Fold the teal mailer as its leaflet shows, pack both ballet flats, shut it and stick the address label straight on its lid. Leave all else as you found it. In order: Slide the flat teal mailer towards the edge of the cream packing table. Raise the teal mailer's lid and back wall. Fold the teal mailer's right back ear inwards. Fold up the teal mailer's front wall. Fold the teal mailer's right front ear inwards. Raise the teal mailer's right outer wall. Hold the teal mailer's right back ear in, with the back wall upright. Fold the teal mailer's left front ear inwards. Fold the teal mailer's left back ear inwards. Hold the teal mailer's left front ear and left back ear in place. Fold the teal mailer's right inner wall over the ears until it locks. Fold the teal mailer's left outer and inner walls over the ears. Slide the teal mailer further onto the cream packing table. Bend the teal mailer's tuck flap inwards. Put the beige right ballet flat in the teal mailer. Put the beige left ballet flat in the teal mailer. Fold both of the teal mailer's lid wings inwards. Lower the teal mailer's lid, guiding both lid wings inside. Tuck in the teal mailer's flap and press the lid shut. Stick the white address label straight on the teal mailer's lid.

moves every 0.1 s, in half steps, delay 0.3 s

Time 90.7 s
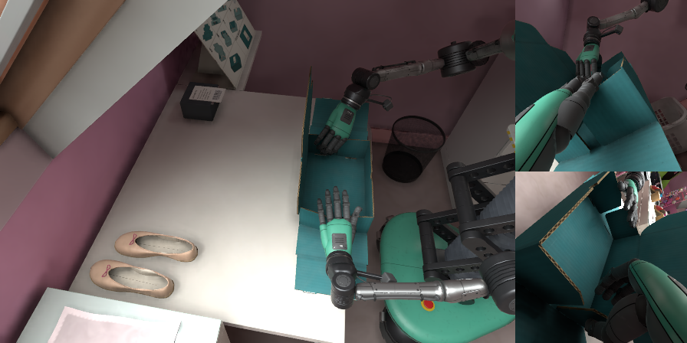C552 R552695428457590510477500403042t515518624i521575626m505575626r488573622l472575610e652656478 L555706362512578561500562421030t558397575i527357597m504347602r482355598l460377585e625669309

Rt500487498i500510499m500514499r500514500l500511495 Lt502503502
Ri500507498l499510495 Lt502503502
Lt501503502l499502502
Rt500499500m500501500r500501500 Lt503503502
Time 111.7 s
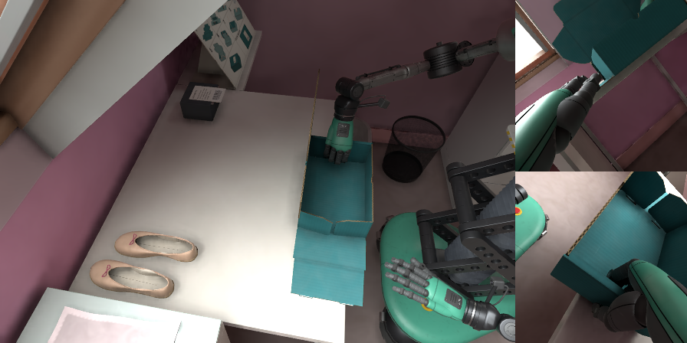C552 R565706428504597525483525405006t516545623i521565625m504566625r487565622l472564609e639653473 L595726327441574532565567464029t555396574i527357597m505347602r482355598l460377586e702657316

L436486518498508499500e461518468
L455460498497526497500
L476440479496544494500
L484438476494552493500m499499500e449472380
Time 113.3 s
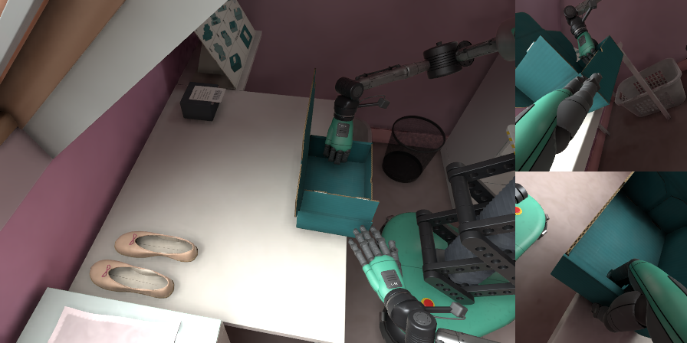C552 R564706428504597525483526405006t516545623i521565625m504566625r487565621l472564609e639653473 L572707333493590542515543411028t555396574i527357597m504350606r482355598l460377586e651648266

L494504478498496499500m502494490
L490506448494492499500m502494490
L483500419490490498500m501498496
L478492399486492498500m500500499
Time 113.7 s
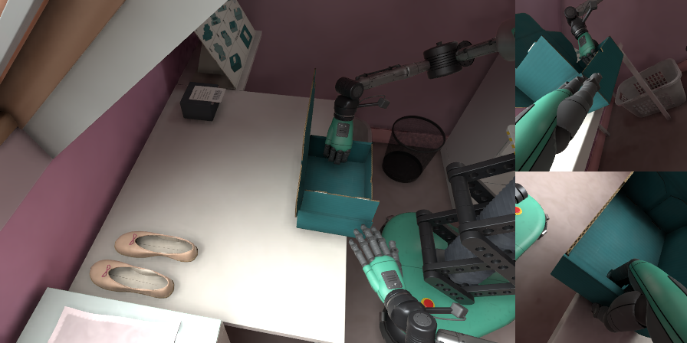C552 R564706428504597525482526405006t516545623i521565625m504566625r487565621l472564609e639653473 L572707332493590543516543411030t555396574i527357597m505346599r482355598l460377586e651648266

L474480389482496497500m499501502e486456472
L474474393482500497500m499502506e479454473
L477478412486500496500m499503507e480464481
L484484436490500498500
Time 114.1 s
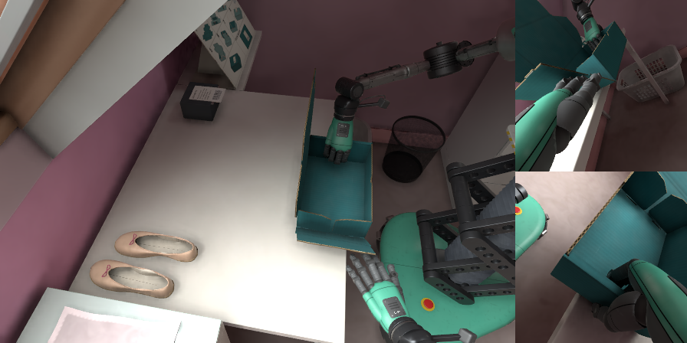C552 R564706428504597525482526405006t516545623i521565625m504566625r487565621l472564609e639653473 L569707313492594534522535409031t555396574i527357597m506343594r482355598l460377586e652644263

L491492466494500498500
L496496489496500498500m499501501
hold
hold
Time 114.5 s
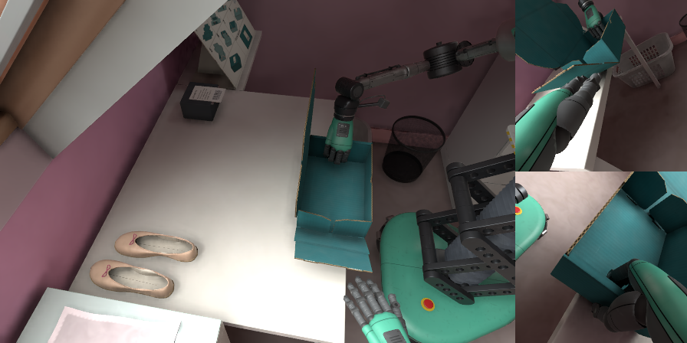C552 R564706428504597525483526405006t516545623i521565625m504566625r487565621l472564609e639653473 L565703295494596526522527406030t555396574i527357597m505346601r482355598l460377586e648636258

Lt501500500i500500501
Lt511507504i499505506m500502503
Lt523532520i497516516m500513511r501506506l500501501
Lt513562538i496525521m500528519r502512511l503504505
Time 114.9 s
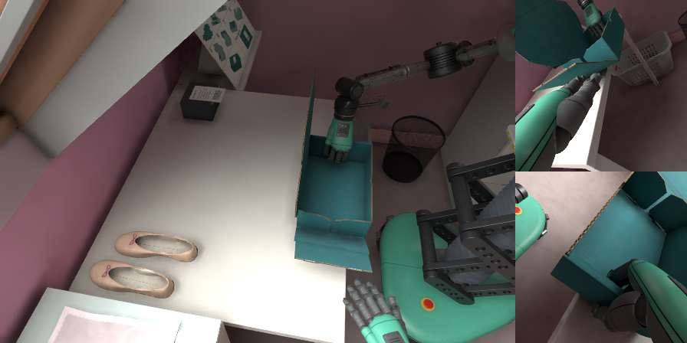C552 R564706428504597525483526405006t516545623i521565625m504566625r487565621l472564609e639653473 L564702295494597525522525406030t555396574i527357596m504347602r482355598l460377586e647636258

Lt479584545i496531520m500533517r504529520l507510511
Rt501513494m500496498r501498499 Lt442584529i497522512m500530510r504524515l509512512
Lt447556511i498512506m500519505r503516508l508513511
L500500500t472528499m500510502r501512505
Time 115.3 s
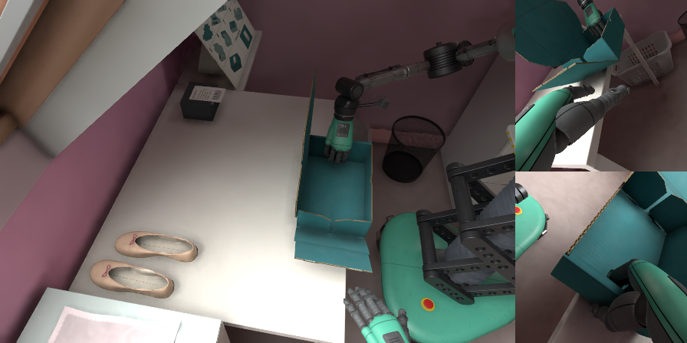C552 R564706428504597525483526405006t516545623i521565625m504566625r487565621l472564609e639653473 L564702295494597525522525406053t576441604i523377615m504368618r484365607l462380589e647636258

Lt488510497l502505503
L498498504500498500500
L491490526498488499500
L480480552496478500500
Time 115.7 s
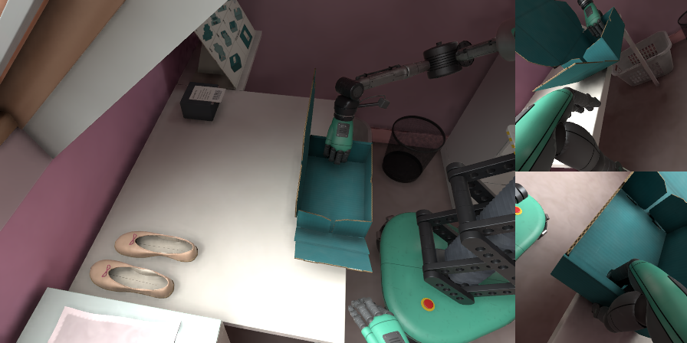C552 R564706428504597525482526405006t516545622i521565625m504566625r488565621l472564609e639653473 L564702295494597525523525406096t520510624i521395625m504393625r487390621l471397603e647636258

L464476569497482501500
L453476573504494502500
L448482565512516503500
L448486554520534504500
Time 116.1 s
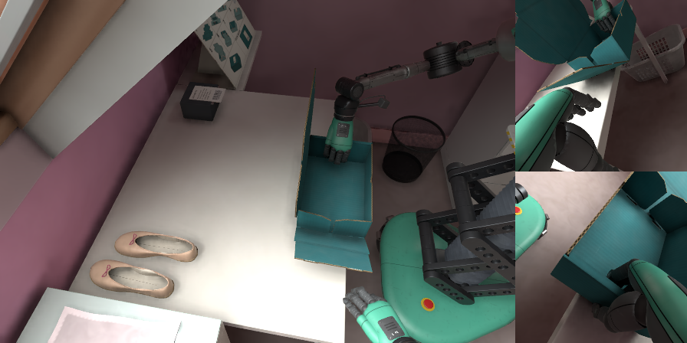C552 R565706428504597525482526405006t516545622i521565625m504566625r488565621l472564609e639653473 L561700302492597522532523408096t515512623i521396625m504393625r487393622l473399604e648635258

L451486542524546504500
L460484533527550503500
R502508501 L468478534528550501500
L474474539529544499500
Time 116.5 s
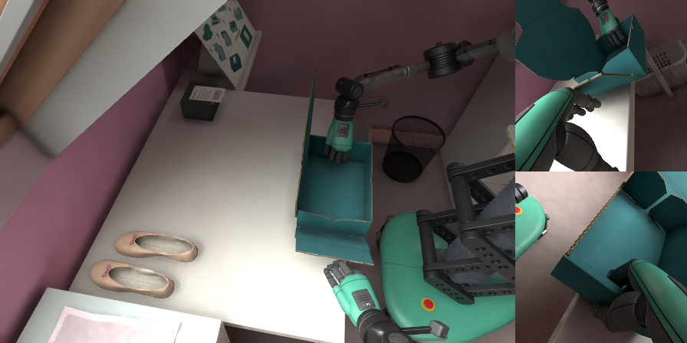C552 R565706428504597525482526405006t516545622i521565625m504566625r488565621l472564609e639653473 L550696316495594533517534407096t515512623i521396625m504393625r487393622l473399604e636641263

L489468552529528497500
L503464563530512496500
L515470567528502495500
L516478570527500494500
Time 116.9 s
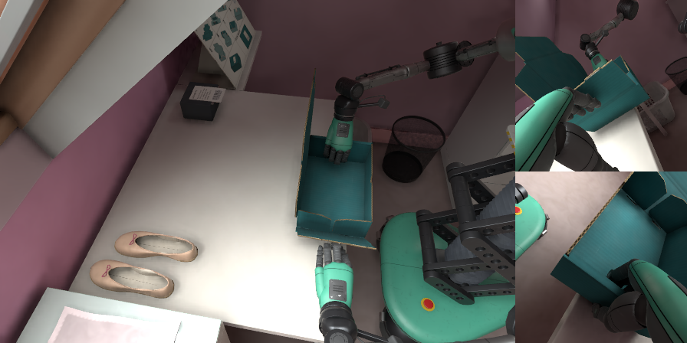C552 R564706428504597525482526405006t516545622i521565625m504566624r488565621l472564609e639653473 L544691325509584553486554417096t515512623i521396625m504394625r487393622l473399604e615647280

L514486574522500494500e511522520
L513494575517500496500
L515504572512500498500
L513514566507498499500m499498499
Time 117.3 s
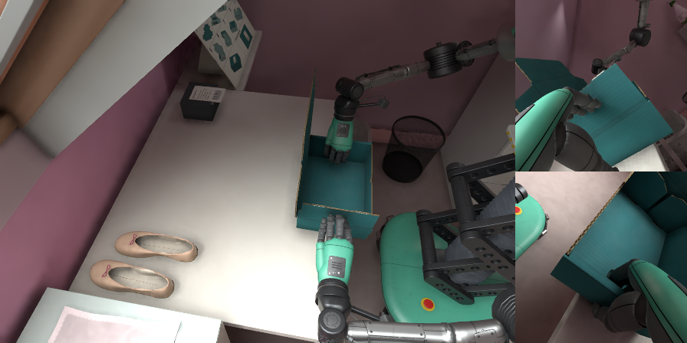C552 R564706428504597525482526405006t516545622i521565625m504566624r488565621l472564609e639653473 L547684341514571569486570430096t515512623i521396625m504394626r487393622l473399604e614652286

L510518557
L510520548497500501500
L505514528m500497500
L502506512
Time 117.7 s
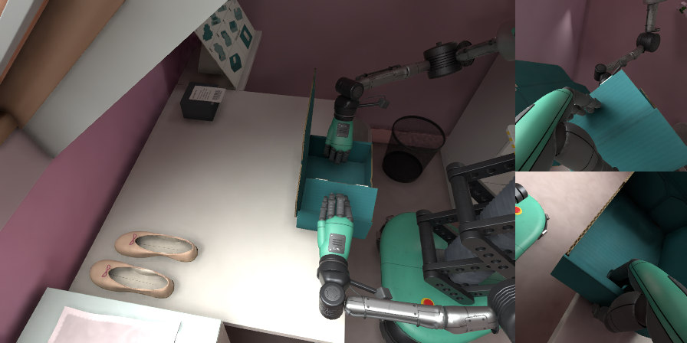C552 R564706428504597525482526405006t516544622i521565625m504566624r488565621l472564609e639653473 L550685356514566574487576436096t515512623i521396625m504395625r487393622l473399604e616657291

hold
Li501497499m500500501
Lm500501501
Rt502514495i500494499r500499500
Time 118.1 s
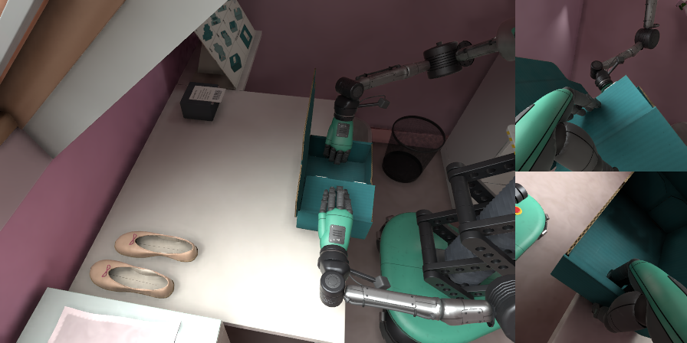C552 R564706428504597525482526405006t516544622i521565625m504566624r488565621l472564609e639653473 L551687361514566573487575435096t515512623i521396625m504392625r487393622l473399604e617658293

L499502502498500499500t500492501i500502501m500505500r500503500l500504502
L500504504494500499500t500487501i500509501m500510500r500508500l500508504
L500508509490500502500t500484501i500512501m500514500r500511500l500511505
L502510512488500502500t500487500i500513500m500513500r500511500l500511503
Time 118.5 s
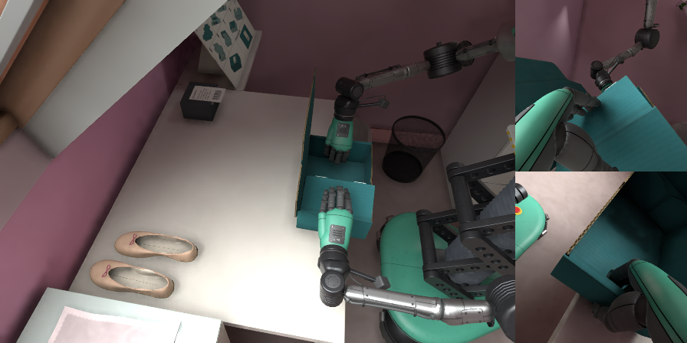C552 R564706428504597525482526405006t516545623i521565625m504566624r488565621l472564609e639653473 L551687361514566573487575435096t515512623i522393624m504392625r487393622l473399604e617658293

L502512510488500502500t500487500i500513500m500513500r500511500l500511501
R502508501505500498500 L500510509486500503500t500486500i500514500m500513500r500511500l500511500
L499512506485500504500t500493500i500514500m500512500r500511500l500503500
L499510506483500504500t500499500i500502500m501500500r500505500l500498500
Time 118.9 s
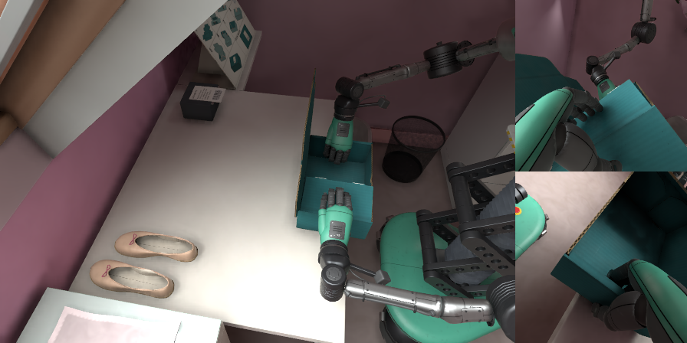C552 R564706428504597525482525405006t516545623i521565625m504566625r488565621l472564609e639653473 L552689363514571569486570430073t515494624i521407625m504404625r487407622l473414610e617658293

L501512507483500504500t500492499i499501500m500497500l500494500
L501514507481500503500e497490488
L500514509480500502500i500503500m500502500r500501500l500499500
L502514512481500505500i500504500
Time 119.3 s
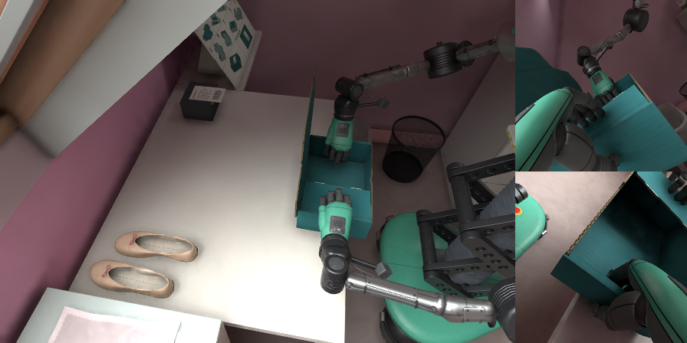C552 R564706428504597525483525405006t516545623i521565625m504566624r488565621l472564609e639653473 L552691364512579560484561422058t515487624i521416625m504413625r487418622l473418610e616657292

L502514510481500505500t500496500
L502516510480500502500
L501516507480500502500t500495500
L500518504481500505500i500501501
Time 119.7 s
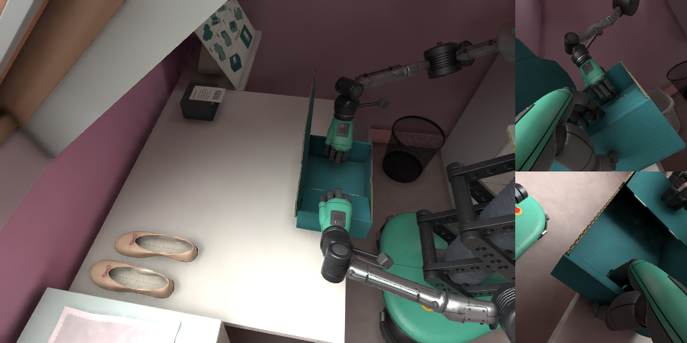C552 R564706428504597525483525405006t516545623i521565625m504566624r488565621l472564609e639653473 L552694364509588548483548414053t515483624i521417625m504413625r487418622l473416610e615655289

L500520500481500505500
L500518500481500503500t500494500i500504500m500502500r500502500l500503500
L499516497481500503500t501496500i500505500
L500516496483500504500t501496500i500506500m500502500
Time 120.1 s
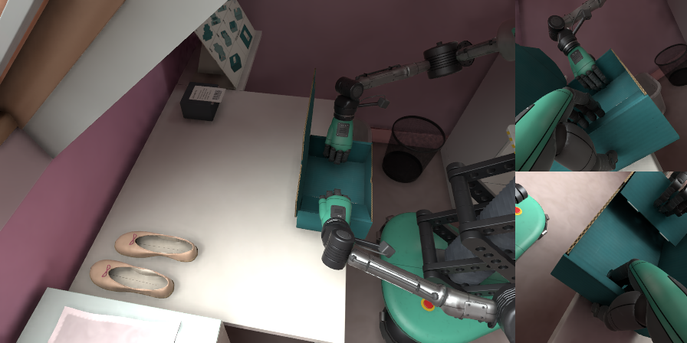C552 R564706428504597525483525405006t516545623i521565625m504566625r488565621l472564609e639653473 L552697364506594534482534408052t515482624i521417625m504413625r487418622l473416610e614654288

L498514495483500504500m500502500r500502499l500502500
L497512492484500502500t500496500m500503500
L497512492486500503500i500504500r500501500l500502500
Lt500497500i500504500m500503500l500502500
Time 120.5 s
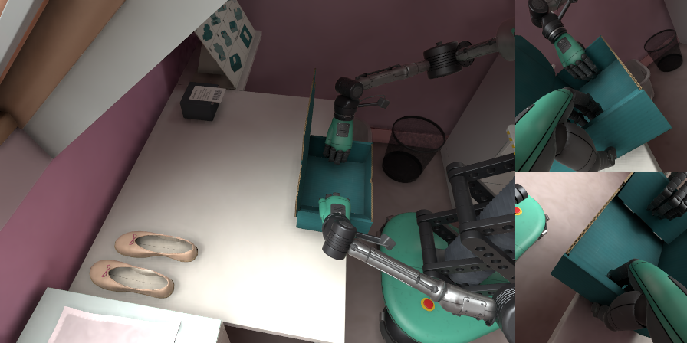C552 R564706428504597525483525405006t516545623i521565625m504566625r488565621l472564609e639653473 L552700363504598521481521404045t515478624i521420625m504415625r487420622l473419610e613652288

L499504497t500496500i500506500m500503500r500501500l500503500
L499502497t500495499i500506499m500503500
Lt499508501i500503500m500506500r500503500l500500499
R500500500500500500500 L500500500i500503500l500499500
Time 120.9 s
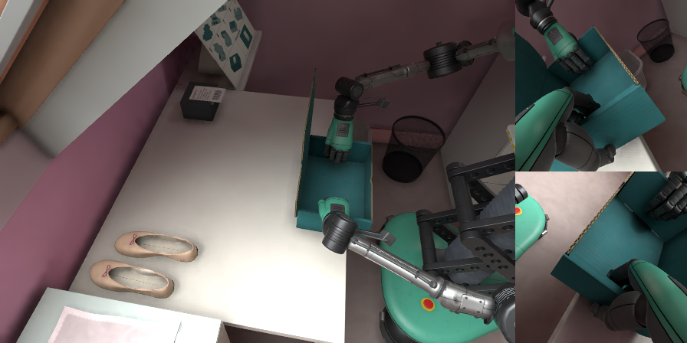C552 R564706428504597525483525405006t516545623i521565625m504566625r488565621l472564609e639653473 L551701362502599513481514403039t516474624i521421626m504419625r487421622l473422610e612651288

Lm500503500l500499500
Rt502513494i499492498m500496499r500498499 Li500503500m500502500
Lm500502500
hold
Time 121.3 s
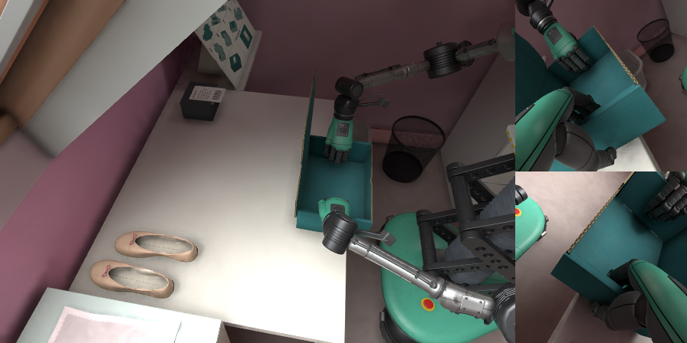C552 R564706428504597524483524405006t516545623i521566625m504566625r488565621l472564609e639653473 L551702362502599513481514403040t515478625i521424626m504423625r487424621l473423609e612651288

Rt502514493i500491498 Lt501498500m500501500r500501500l500501500
Rt504528483i500483494m500491497r500496499l500499500 Lt501494500i500501500r500505500l500505500
Rt508542468i499474489m501486494r500494498 L499502497496500500500
Rt508542467i499473488m501486494 L499502497493500501500t500494500r500499500l500505500
Rt508542467m501486494r500494498 L499502497493500501500t500495500r500499500l500505500
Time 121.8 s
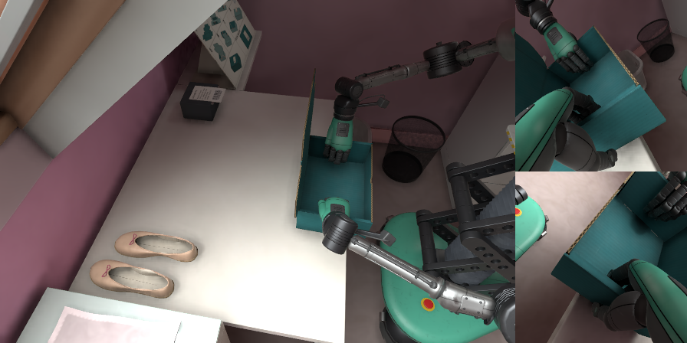C552 R564706428504597524483525405006t516546623i521566625m504566625r488565621l472564609e639653473 L551701362502599513481514403041t515480625i521424626m504424626r487425622l472423609e612651288

L500504496493500501500t500495500l500505500
L501502494490500502500t500495500l500505500
L501500494490500502500t500495500l501500500
L499498493491500500500t500495500l501499500
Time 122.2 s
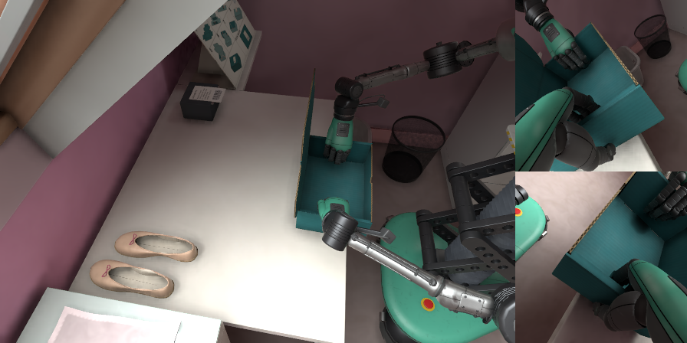C552 R564706428504597524483525405004t515547622i517565624m505566624r487565621l472563609e639653473 L551702361502600509480509402033t515473625i521425626m504424626r487425622l472430609e611651288

L499498493494500499500t500495500
L498498495496498500500t499495500m500501500
L500498496496498500500t499495500l500500499
L500498496497500501500t500495499
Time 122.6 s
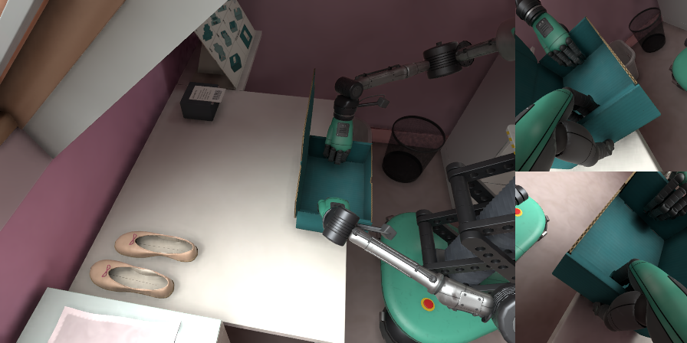C552 R564706428504597524483524404004t515547622i517565624m505566624r487565621l472563609e639653473 L551702360501600502480502402028t516467625i521424626m504423626r487425622l472429609e610650288

Lt501487495i500509498m500505498r500503499
Lt504468483i499521495m500512496r501506499l500502500
Lt508455469i499531490m501518494r501508498l500503500
Lt508454467i499531490r501509498
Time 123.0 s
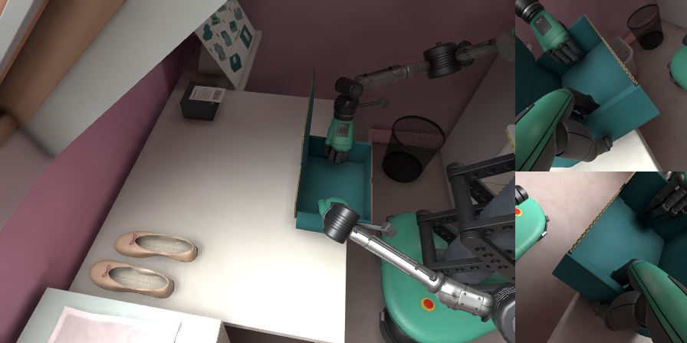C552 R564706428504597524483524404004t515547622i517565624m505566624r487565621l472563609e639653473 L551702359500600500480500402024t515462625i521423626m504422626r487424622l472428609e610650288

Lt508456468
Lt507459470r500507499l501502500
Lt507464473i500523491m500510497l500501500
Lr500504500
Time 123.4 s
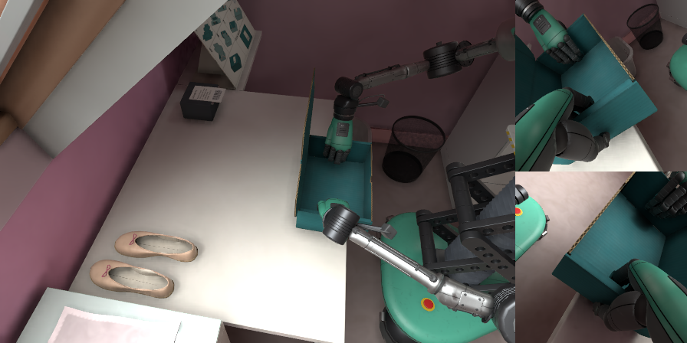C552 R564706429504597524483525405004t515546622i517565624m505565624r487564621l472563609e639653473 L551702358500600500480500402004t515452621i520433624m505432623r488430620l472430609e610650287

hold
Li500523492r500505499
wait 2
Lm500509497r500506498l500499500
hold
R500500496
hold
Rt508542467i503473489m500486495 Lt507463473l500501500
Rt507542468m500487496 Lt507464474i498521492m500508498
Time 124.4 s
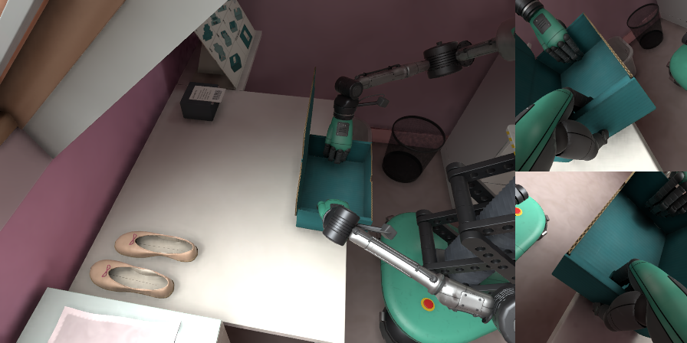C552 R564706429504597524483524404004t515546622i517565624m505565624r487564621l472563609e639653474 L551702358500600500480500402003t515452621i522434624m505433623r488433621l472431609e610649287

Rt505536474i501479492m500490496r501496499 L502498505501500498500t506470481i499517494m500506499r501505499
Rt502531481i496485495m499492497r500497499 L502502505502500496500t504476487i499513496m499504499r501504499l500499500
Rt500525486i496489497m499494498r500498500 L502504505501500494500t503483492i500509498m499502500r500503499
Rt500517492i498492498m500496499r500499500l500501500 L502508505500500489500t502490496i500505499m500499500r500502499
Rt500513494i499494499m500497499 L503514503501500487500t501494497i500503499m500498500
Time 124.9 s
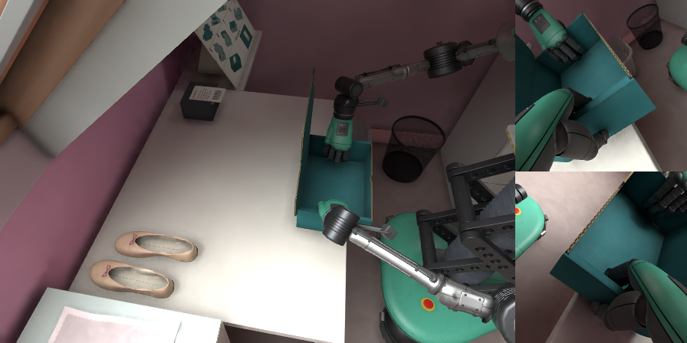C552 R564706429504597524483524405004t517546622i525565625m505565625r487564621l472563609e639653474 L551702358501600500480500402003t515452621i520434624m505433624r488433621l472431609e610650287

Rt500511495i500495499 L504520502499500487500t501496499i500501500m500497501r500501500
Rt499509496i500496499m500498499r500499500 L504522502499500487500t501498499m500498500r500500501
L504516502501500487500t501496499m501500500
Rt499508497 L504514502500500489500m500501500
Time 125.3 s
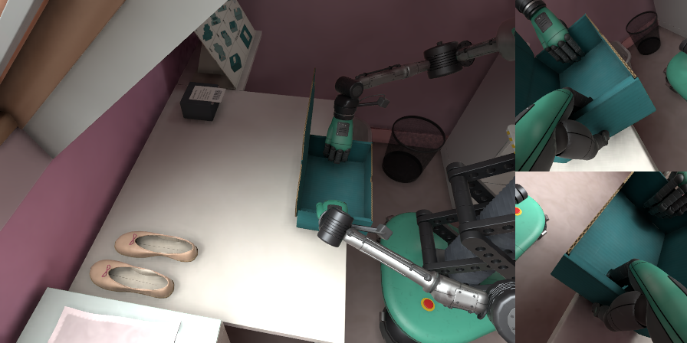C552 R564706429504597524483525405006t516545623i522566625m504566625r487565621l472564609e639653473 L551703358507600500480502402006t515453622i521434624m504432624r488433620l473430609e609650290

Rm500498500 L504516500500500491500t501496499
Rt500507497
Ri500497499m500499500
L503516499
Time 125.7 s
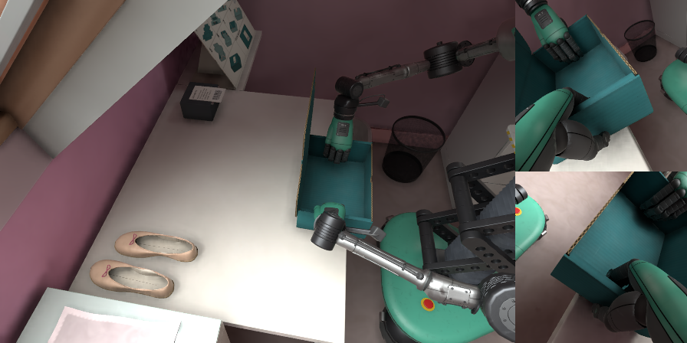C552 R565706429504597524483525405007t515544623i522566625m504566625r487565621l472564609e639653473 L552705359514599501480504402008t515455623i521434624m504431624r488433621l472430609e607650293

hold
Li501500500
R499498497i499497500 L503514499
Re496510505 L503512499e493512501
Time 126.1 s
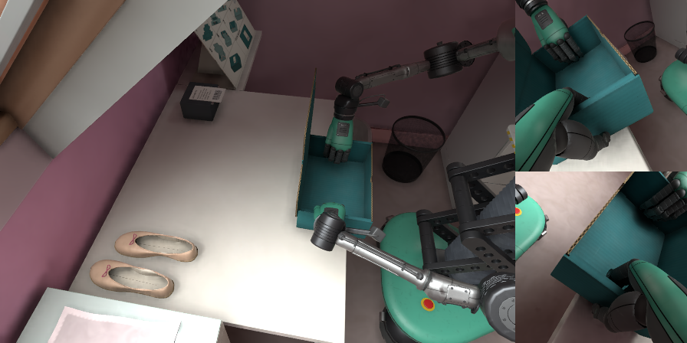C552 R565706429504597524483525405007t515544623i522566625m504566625r487565621l472564609e639653473 L552705359514599501480504402008t515456623i521434624m504431625r488433621l472430609e607650293

Re494522508 Li499500500e491522496
Re491530511 Le490530493
Re491530511 L502514501t501494498e490532493
Re491528511 Li500501500e491530496
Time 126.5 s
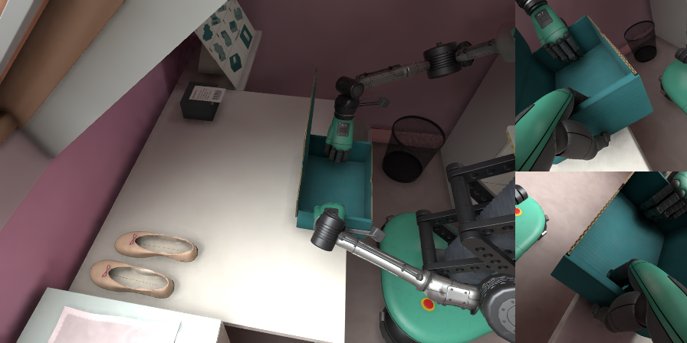C552 R565706429504597524483525405007t515544623i521566625m504566625r487565621l472564609e639653474 L552705359514599501480504402008t515456623i522434625m504431625r488433621l472430609e607651292

R498500499e492522508 L504516500e492526499
R498502499e494514504 Le494516504
hold
hold
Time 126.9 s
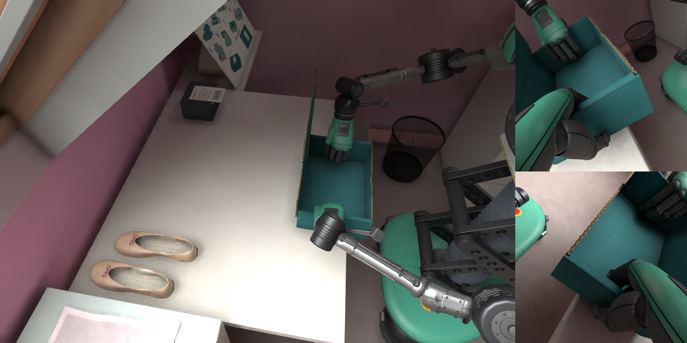C552 R565706428504597524483525405007t515544623i521565625m504566625r487565621l472564609e637660476 L552705359514599501480504402008t515456623i521434625m504431625r488433621l472430609e605657289

hold
R481500488499496502500t501509497i500496499 L498514490496494494500t501492497i500502499
R465500476495492502500t502513495i500494498m500497499 L492514479497490497500t502487495i500504499m500502500r500501500
R453500467492488503500t502515494r501498500 L487514470497488497500l500501500
R450500463491488505500 L486514468498488499500t501487495i500505499
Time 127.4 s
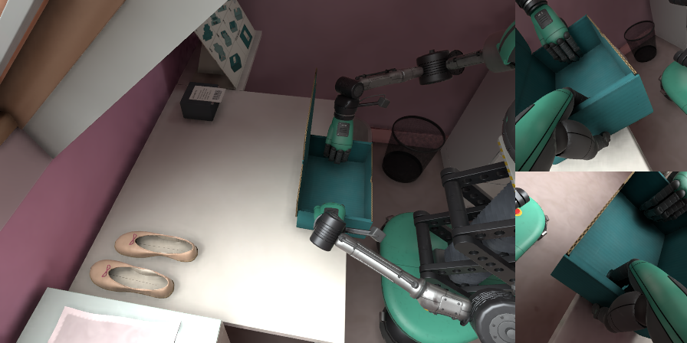C552 R565706429504597524483525405007t515544623i521566625m504566625r487565621l472564609e637662477 L552705359514599501480504402008t515456623i521434625m504431625r488433621l472430609e605659289

R452500464491488505500 L485514469498486499500m500502499
R452498464489486504500i500497500r500499500 L487512470497486501500r500502500l501501500
R450498463489486504500t501516493 L485512469497486501500
R451500462489488504500r500499500 L484512471497486501500m500501500
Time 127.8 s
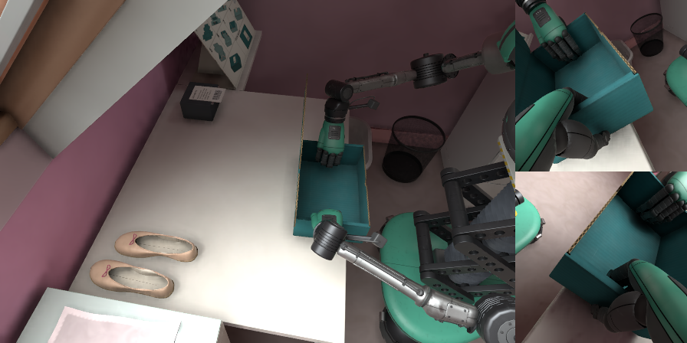C552 R556706424501598519489519402006t516543623i521563624m504564624r488563621l472564609e630661471 L549706353512599501487502401005t516454623i521434624m504433625r488433621l472431609e607658285

R451500462489488504500 L484510471498486504500r500502499
R451498462489488506500i499498499 L484510471498488506500r500503499
R451498462489488506500r500498499 L484510471498488504500
R450498463491488505500 L484508471498488504500r500502500
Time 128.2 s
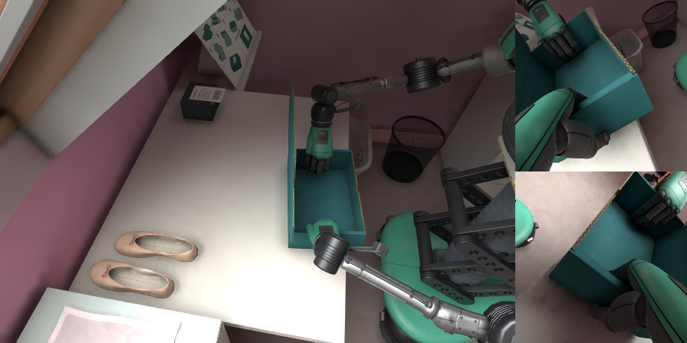C552 R546706417497599512498512401006t516542623i521563625m504564624r488563621l472564609e622659463 L545706346510600500498501400005t516454623i521434624m504433624r488433622l472432609e609656282

R454498465491488505500 L485508474498488504500
R461498468491490505500 L488508477498490504500
R475498478494494504500r500498500 L494508489499494502500r500503499
L499506497
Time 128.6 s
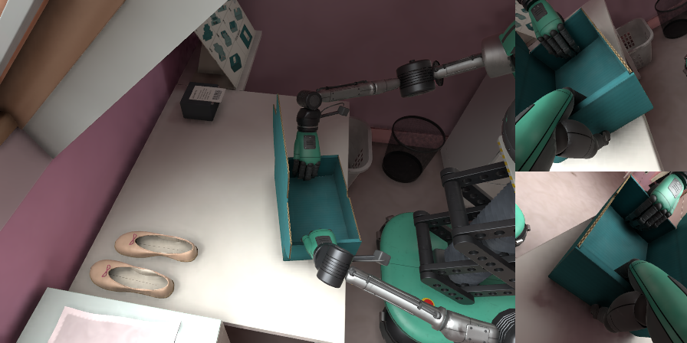C552 R536706410494600505507505400006t516543623i521563625m504564624r488563621l472564609e613655453 L541706339506600500507499400005t516454623i521434624m504433624r488434621l472432609e611655278

hold
Rr500497499 Lt500488495
B500501499
B503505493
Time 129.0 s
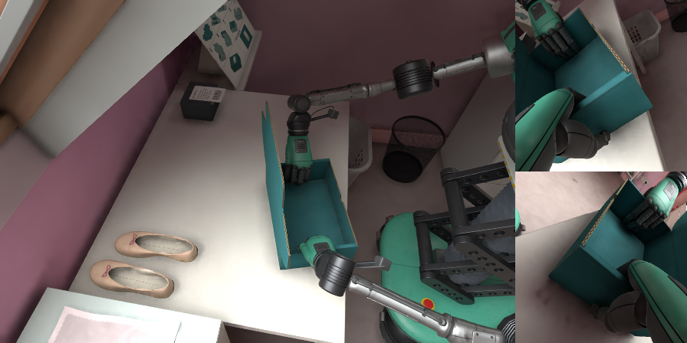C552 R530706407492600501511502401006t516543623i521563625m504564624r487563622l472564609e608650447 L540706336504600499512499401005t516454623i521434624m504433624r488434621l473432609e613654277

B509514480
L497508503t500487495 B517525465
B524535453
B529542443
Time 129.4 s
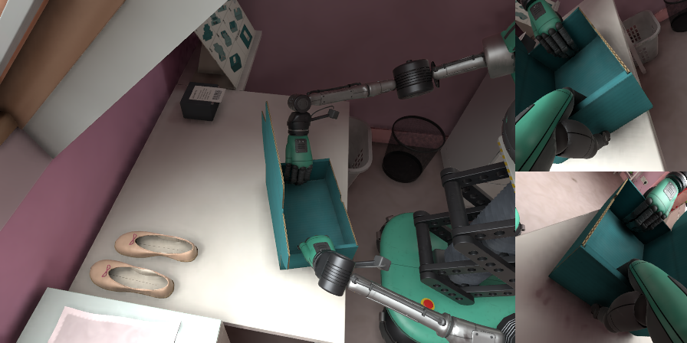C552 R530706407491600501511502401006t516543623i521564625m504564624r487563622l472564609e608650447 L539706336504600499511499401005t516454623i521434624m504433624r488434621l473432609e611654276

R496500494498500499500 B532547435
B535550429
B537551427
B537551428
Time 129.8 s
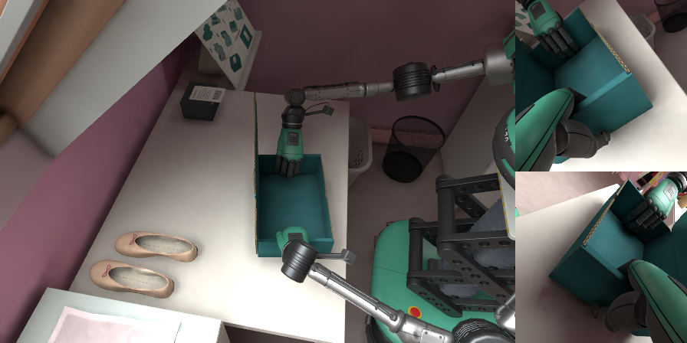C552 R524706414491600502497502400006t516543623i521564625m504564624r487563622l472564609e606650443 L523706343504600499498499400005t516454623i521435624m504433624r488434621l473432609e586654274

Rr501496499 B535548431
B531544437
B526538447
B520530458
